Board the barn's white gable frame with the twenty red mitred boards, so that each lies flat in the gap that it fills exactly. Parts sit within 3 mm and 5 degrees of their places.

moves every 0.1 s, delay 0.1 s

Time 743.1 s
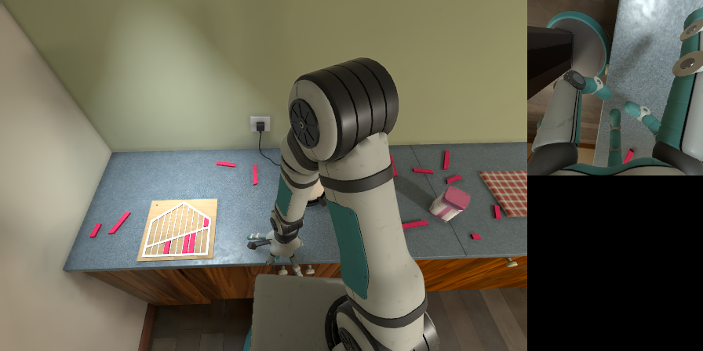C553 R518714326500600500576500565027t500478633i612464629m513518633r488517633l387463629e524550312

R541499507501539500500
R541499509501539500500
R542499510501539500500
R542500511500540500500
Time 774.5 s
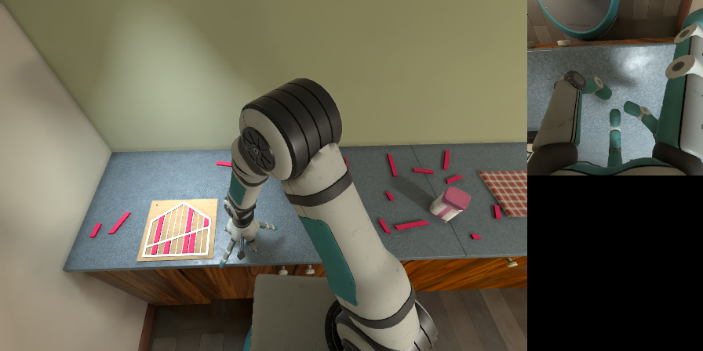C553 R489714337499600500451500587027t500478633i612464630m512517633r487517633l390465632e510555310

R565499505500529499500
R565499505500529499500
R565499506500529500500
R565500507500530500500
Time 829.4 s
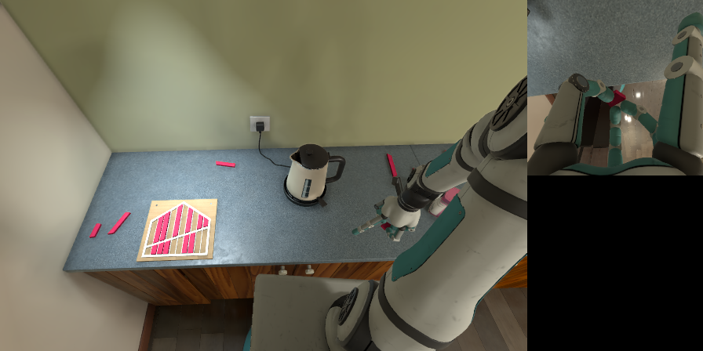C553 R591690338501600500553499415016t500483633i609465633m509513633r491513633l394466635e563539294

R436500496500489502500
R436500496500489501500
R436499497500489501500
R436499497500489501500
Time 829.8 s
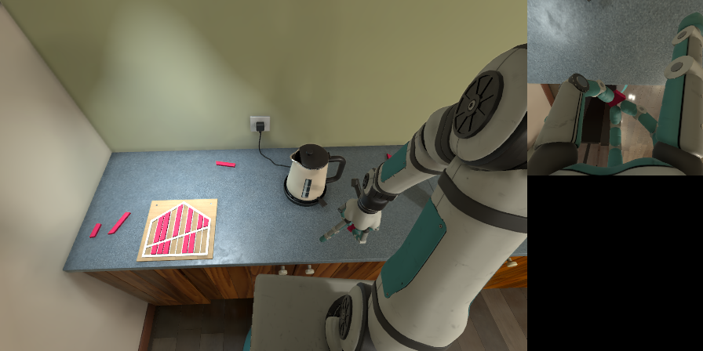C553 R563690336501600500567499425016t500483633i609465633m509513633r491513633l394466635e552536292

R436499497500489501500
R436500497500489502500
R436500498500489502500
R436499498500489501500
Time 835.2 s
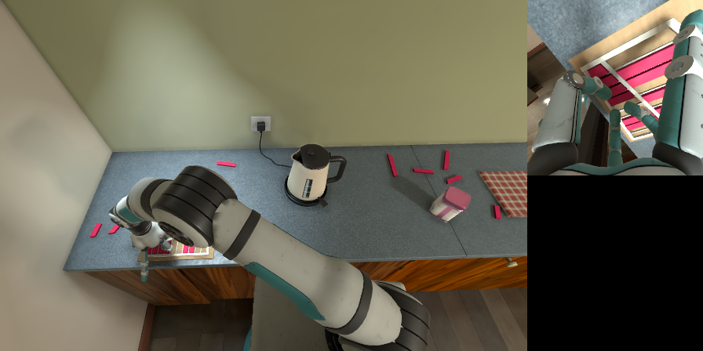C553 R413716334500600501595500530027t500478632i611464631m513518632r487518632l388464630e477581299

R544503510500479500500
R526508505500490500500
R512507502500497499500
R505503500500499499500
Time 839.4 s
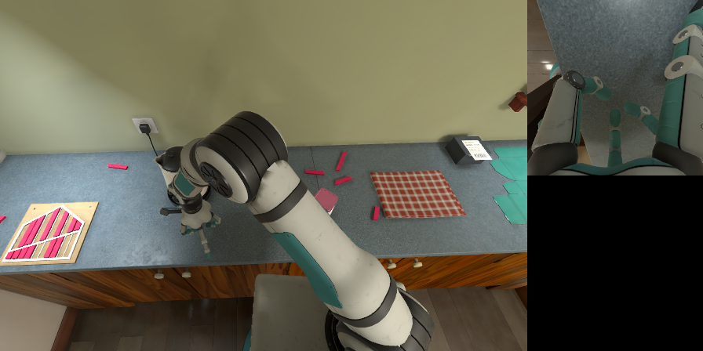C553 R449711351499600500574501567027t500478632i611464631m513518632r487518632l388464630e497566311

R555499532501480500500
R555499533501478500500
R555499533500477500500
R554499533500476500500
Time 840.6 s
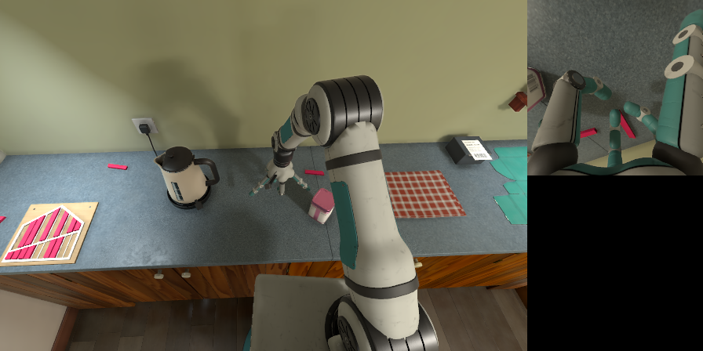C553 R519712395496600499478501598027t500478632i611464631m513518632r487518632l388464630e535570334

R555499532501475500500
R555499532500475500500
R555499532500477500500
R555499532500478500500
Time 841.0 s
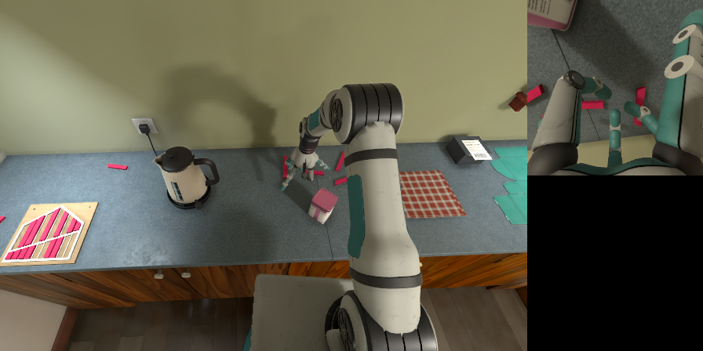C553 R542712410496600497444500583027t500478632i611464631m513518632r487518632l388464630e547578339

R555499531501479500500
R555501530501480500500
R556503529501481499500
R555507528501482499500
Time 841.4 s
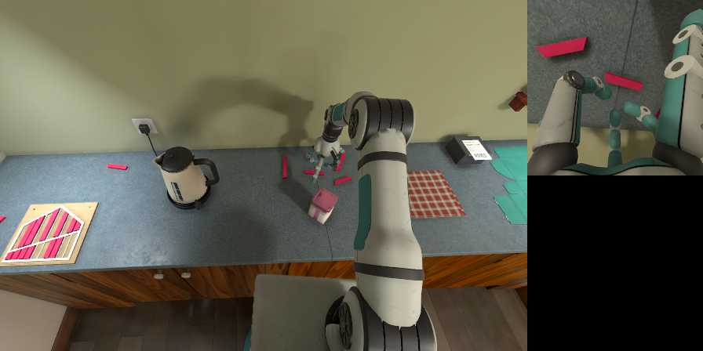C553 R566712424497600496421500562027t500478632i611464631m513518632r487518632l388464630e559592344

R549513523500486500500
R541519519500489500500
R526519512501493499500
R512517505
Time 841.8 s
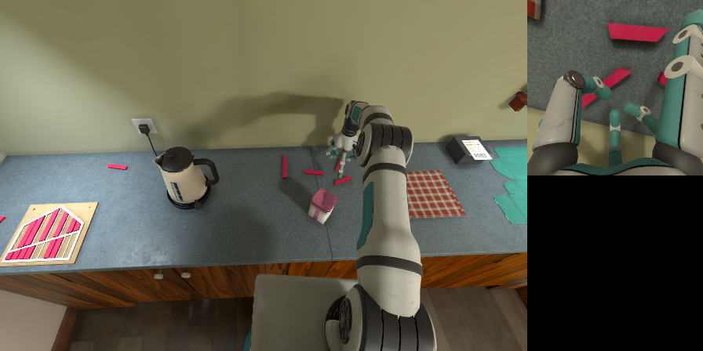C553 R585719433497600495411500545027t500478632i611464631m513518632r487518632l388464630e566613346

R504509501
R501503499
hold
hold
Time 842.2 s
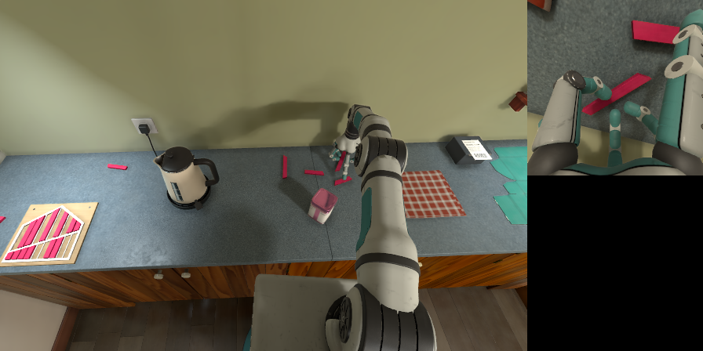C553 R587723434498600496410500544027t500478632i611464631m513518632r487518632l388464630e567616347

hold
R500499499
R500500499
R499504499
R498507499
R498507499
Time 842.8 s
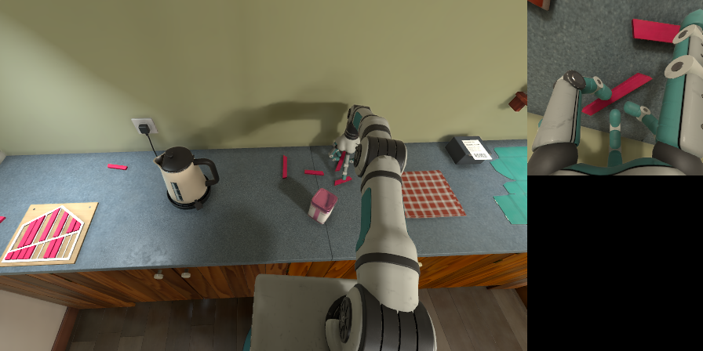C553 R587724434498600496410500544027t500478632i611464631m513518632r487518632l388464630e567619347

R500505499
hold
R500501498t500503500m499498500r501498500
Rt500505500m497496500r503496500
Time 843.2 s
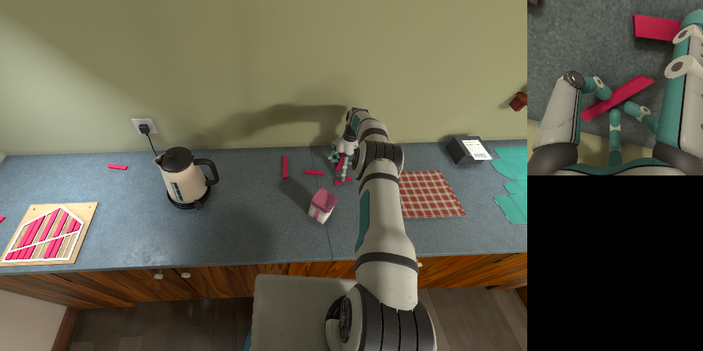C553 R587726434498600496410500544027t500478632i611464631m513518632r487518632l388464630e567620347

hold
R500499498t500505500m497496500r503496500
Rt500505500m497496500r503496500
Rt500499500m500499500r501498500
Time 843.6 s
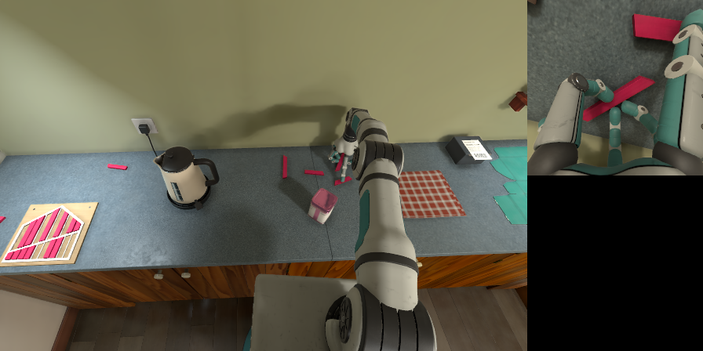C553 R587727434498600496410500544018t500484633i611464631m510514633r490514633l388464630e567620347

Rt500501499i501500499m500499499r500499499l501500500
R500498498i500501500m500499498r500499498l502500501
R498491498t500501499i499500501l502501502
R492483496500502500500
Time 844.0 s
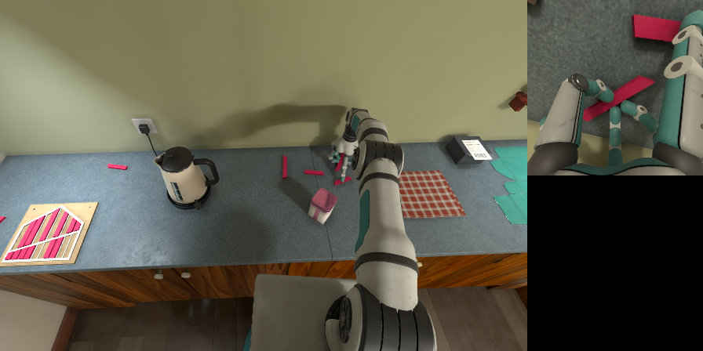C553 R587726434498600496410500544017t500483633i609465633m510514633r490514633l391465633e567618347

R480476493500507500500
R466475488500512500500
R452479483500517500500
R444485478500521500500
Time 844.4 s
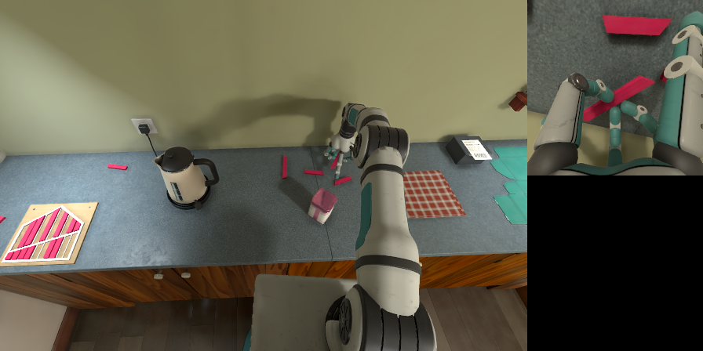C553 R576717431498600497417500555017t500483633i610464632m510514632r490514632l391465632e560600346

R441490475500524500500
R442495472500527500500
R444498469500529500500
R445498467500530500500
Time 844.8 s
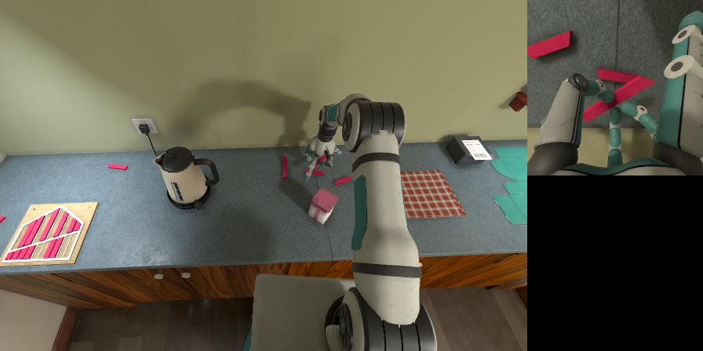C553 R551714420498600498443500582017t500483633i610464632m510514632r490514632l390465632e548584342

R447498464500530500500
R449499461500531500500
R451499458500532499500
R453499456500532499500
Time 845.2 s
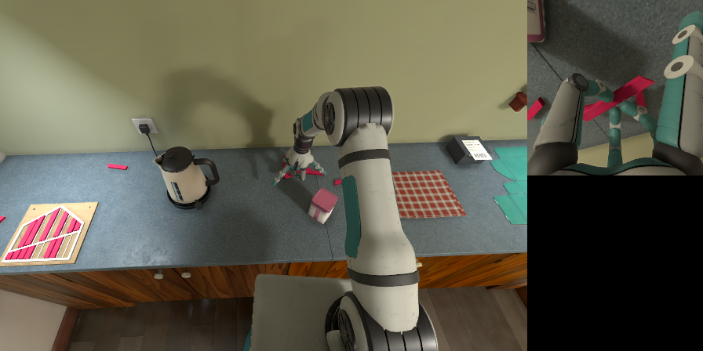C553 R527714405498600500485500599017t500483633i610464632m510514632r490514632l390465632e536574336

R456499454500532500500
R459499452500532500500
R461499449499531500500
R463499447499530500500
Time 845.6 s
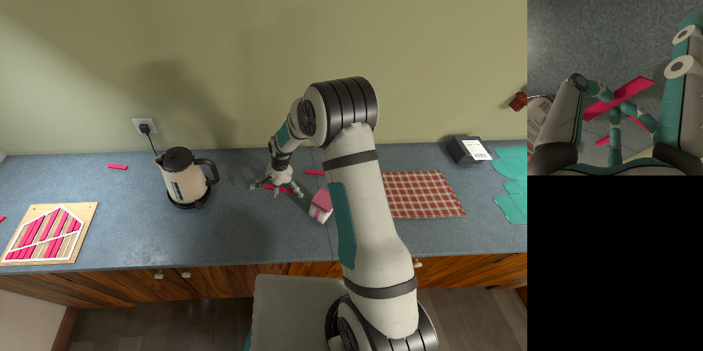C553 R508714385500600501533499595017t500483633i610464632m510514632r490514632l390465632e524566328

R466499446499529500500
R469499444499527500500
R471499442499525500500
R475501444499522500500
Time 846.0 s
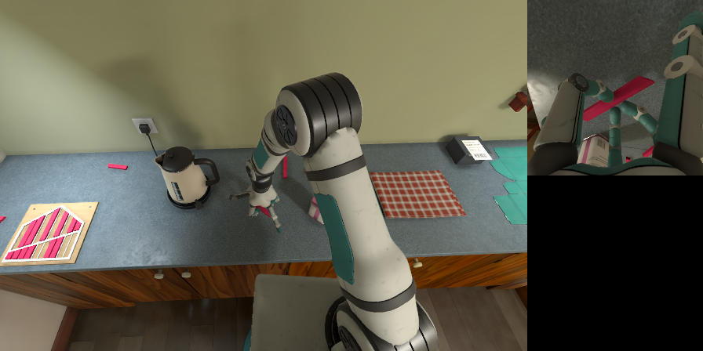C553 R493714361501600500568500573017t500483633i610464632m510514632r490514632l390465632e514560318

R480505451499518500500
R486508462500513501500
R492510476
R497509488499502501500
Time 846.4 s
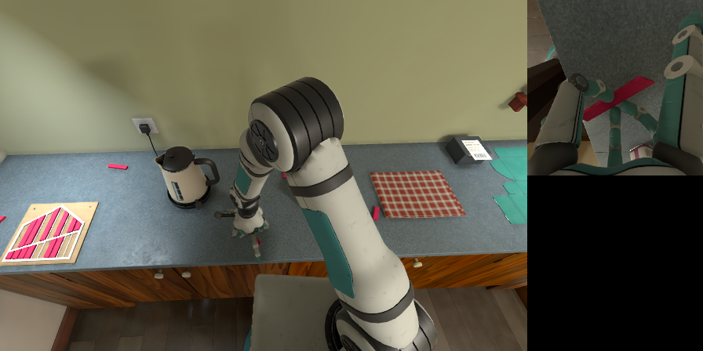C553 R485716342501600500583500555017t500483633i610464632m510514632r490514632l390465632e507559313

R500505496
R501501499500500500500
R501499500
hold
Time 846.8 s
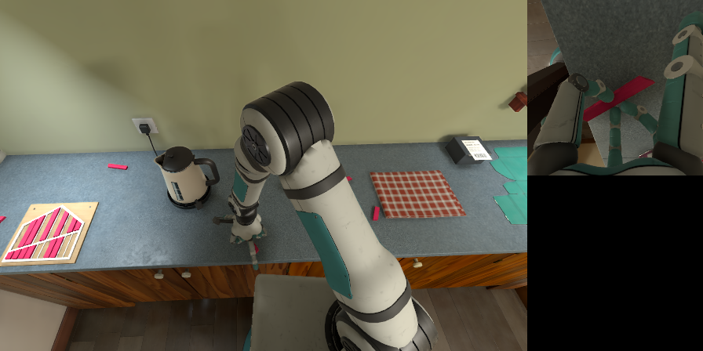C553 R485719341501600499584500554017t500483633i610464632m510514632r490514632l390465632e506560313

hold
hold
B500503500
B499508500
B499512500
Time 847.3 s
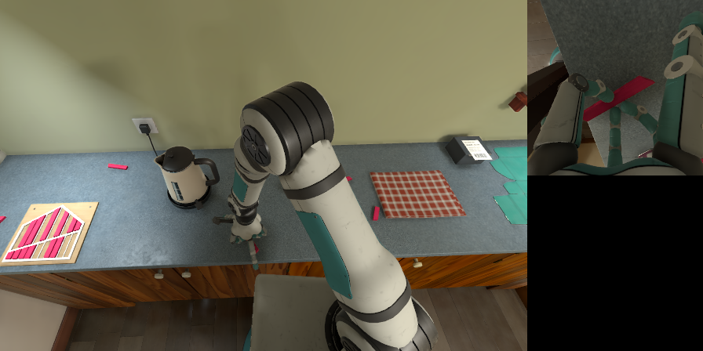C553 R484719341500600499584500554017t500483633i610464632m510514632r490514632l390465632e505560313

B498516500
B498521500
B498525500
B498528500
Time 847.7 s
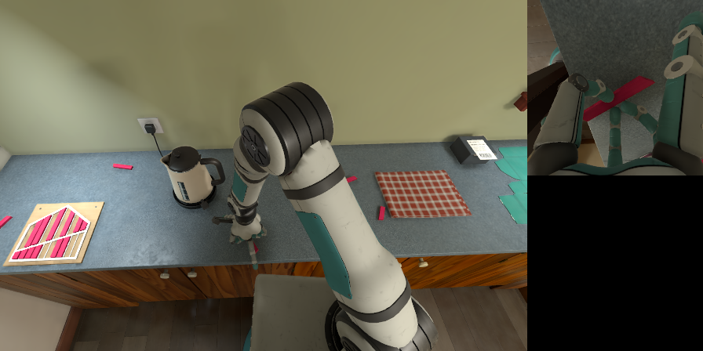C553 R484719341501600499584500555017t500483633i610464632m510514632r490514632l390465632e504561313

B497532500
B496536500
B496539501
B496542501
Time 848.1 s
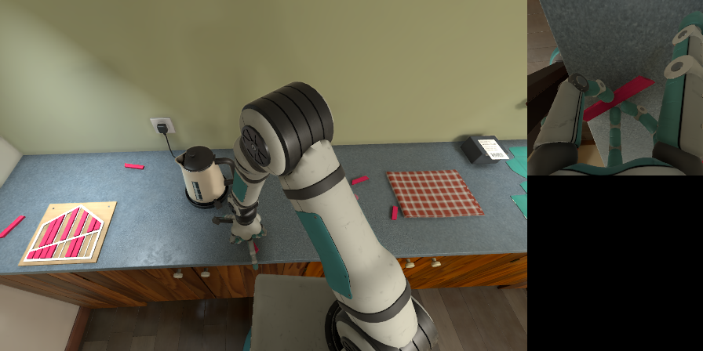C553 R484719341501600499584500555017t500483633i610464632m510514632r490514632l390465632e504560313

B496545500
R501499499 B496548500
B495551500
B495553500
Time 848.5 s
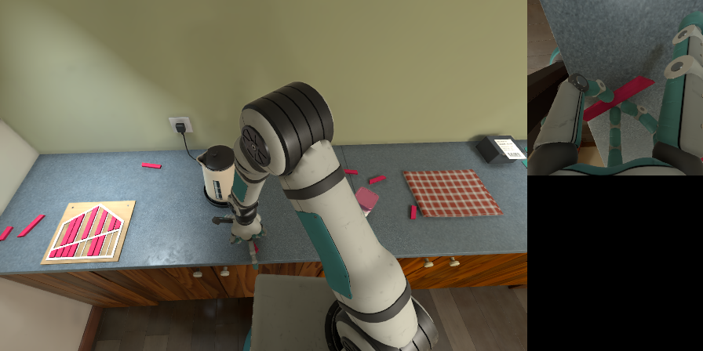C553 R484719341501600499584500555017t500483633i610464632m510514632r490514632l390465632e503560313

B495554500
B495556501
B494557501
B494558500
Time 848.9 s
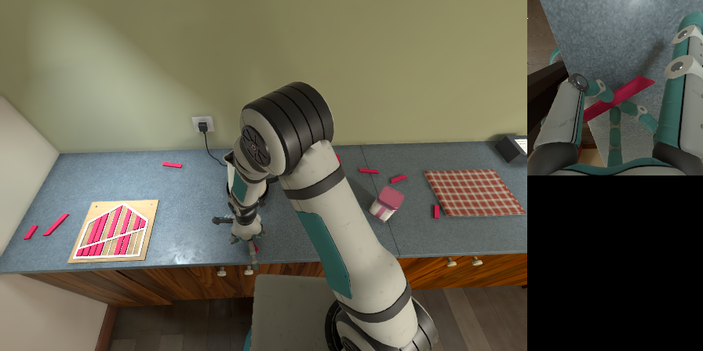C553 R484719341501600499584500555017t500483633i610464632m510514632r490514632l390465632e503560313

B495559500
B495559500
B495559500
B494558500
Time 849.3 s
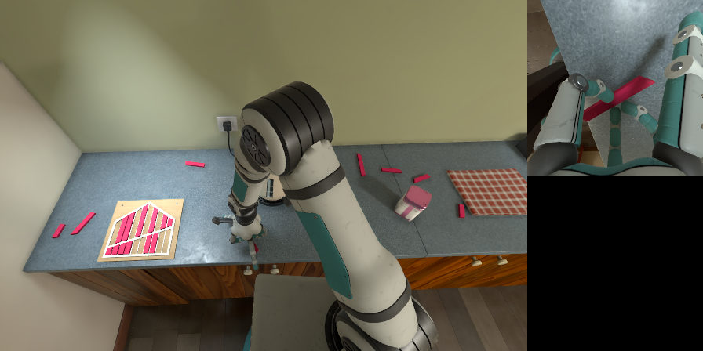C553 R485719341501600499584500555017t500483633i610464632m510514632r490514632l390465632e503560313

B494558501
B494557501
B495556500
B495554500
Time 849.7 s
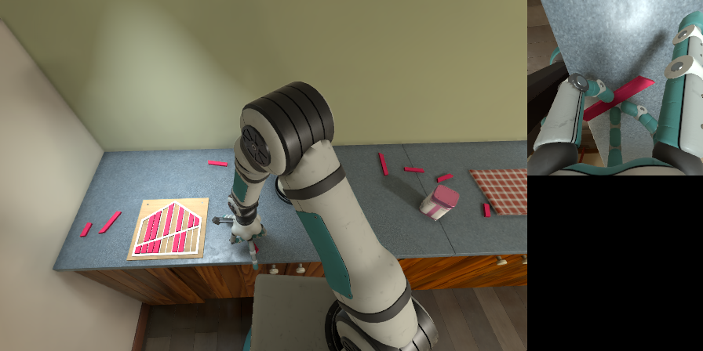C553 R485719341501600499584500555017t500483633i610464632m510514632r490514632l390465632e504560313

B495552500
B495549501
B496547501
B496544500
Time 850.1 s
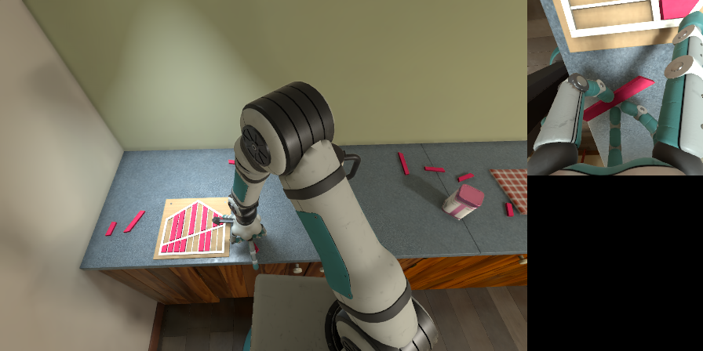C553 R485719341501600499584500555017t500483633i610464632m510514632r490514632l390465632e504560313

B496542500
B497538500
B497535500
B497531500
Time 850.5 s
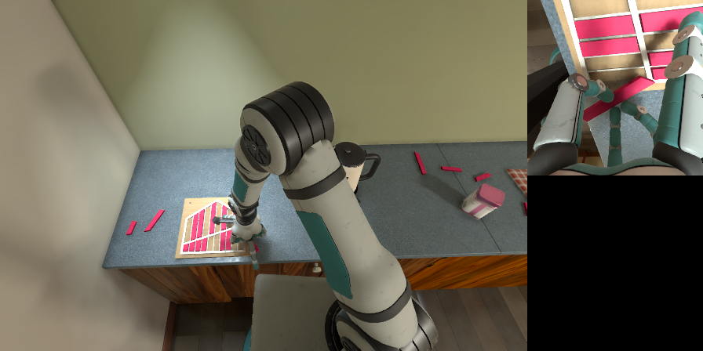C553 R485719341501600499584500554017t500483633i610464632m510514632r490514632l390465632e505560313

B497527500
B498523500
B498519500
B499515500
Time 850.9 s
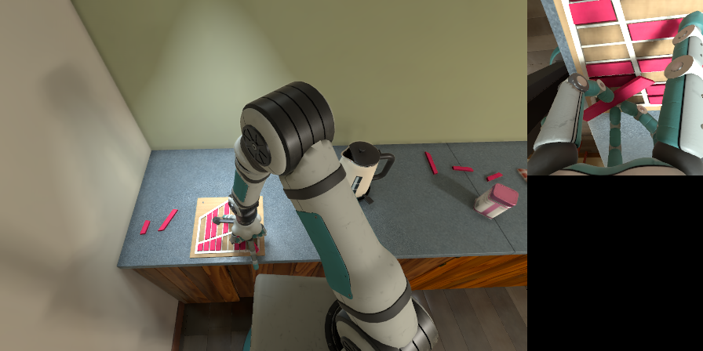C553 R485719341501600499584500555017t500483633i610464632m510514632r490514632l390465632e506560313

B499510500
B500506500
hold
hold
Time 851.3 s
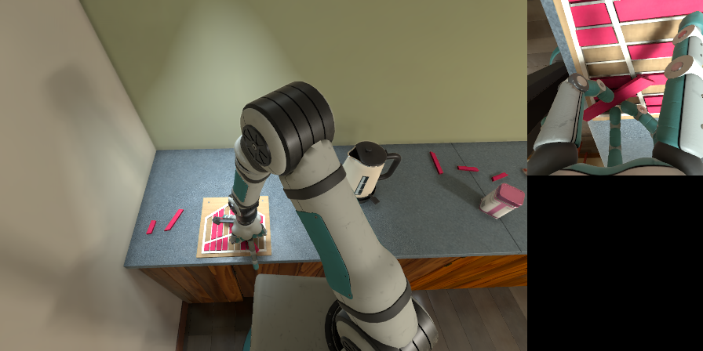C553 R485719341501600499584500555017t500483633i610464632m510514632r490514632l390465632e507560313

hold
hold
hold
R496495503500501500500
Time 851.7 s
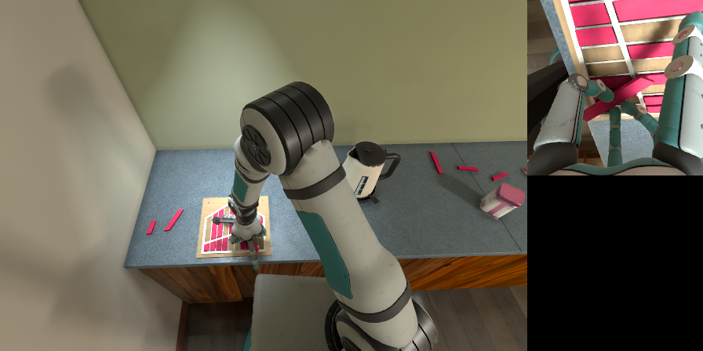C553 R485719341501600499584500555017t500483633i610464632m510514632r490514632l390465632e506560313

R490491510500504500500
R478491521500515500500
R466495531500526500500
R461501535499532500500
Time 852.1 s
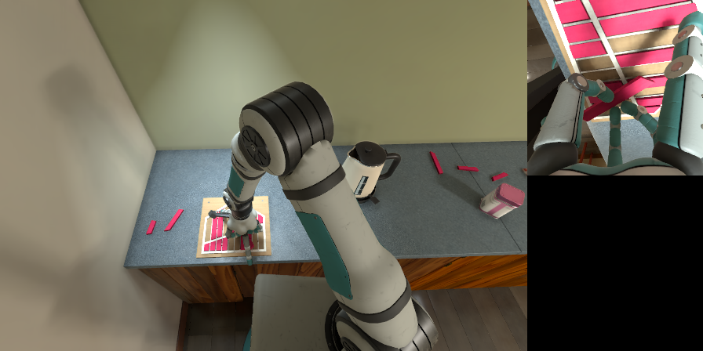C553 R477716348501600499591500541017t500483633i610464632m510514632r490514632l390465632e504563314

R464505534499531500500
R475509524500521500500
R487510513501509500500
R495507504501503501500
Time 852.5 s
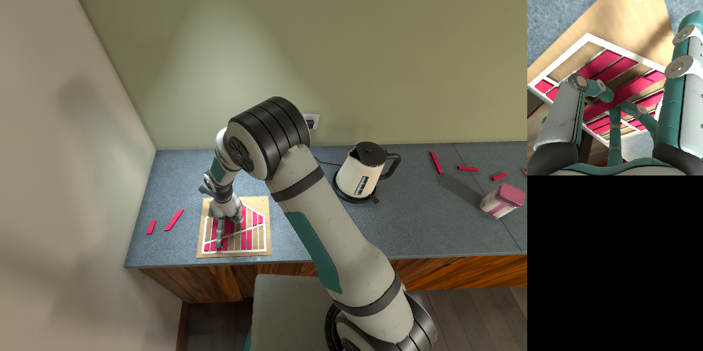C553 R464719360501600497600499505017t500483633i610464632m510514632r490514632l390465632e500572318

hold
hold
hold
R501501499500499500500
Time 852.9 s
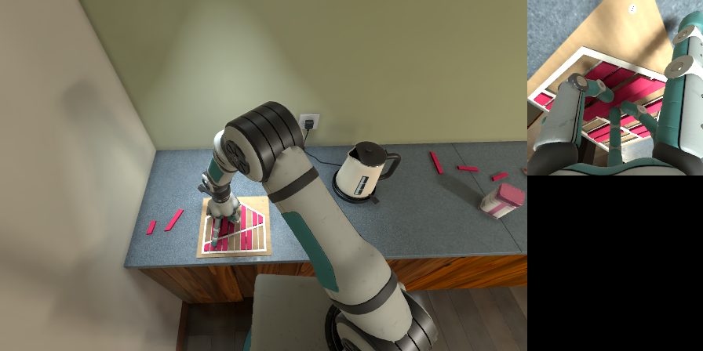C553 R463721361500600498600500503017t500483633i610464632m510514632r490514632l390465632e499572319

R501503499500498500500
R501504499
R501505499m501500500r499500500
R501504499m501500500r499500500
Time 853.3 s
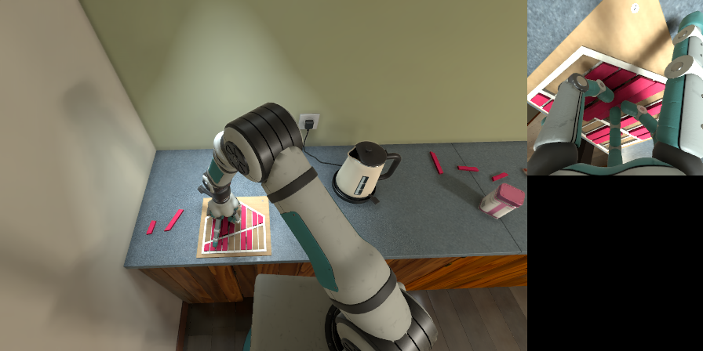C553 R463722361500600498600500505017t500483633i610464632m510514632r490514632l390465632e499574320

R501503499t500499500m500501500r500501500
Rm500501500r500501500
Rt500498500
Rt500498500m501501500r499501500
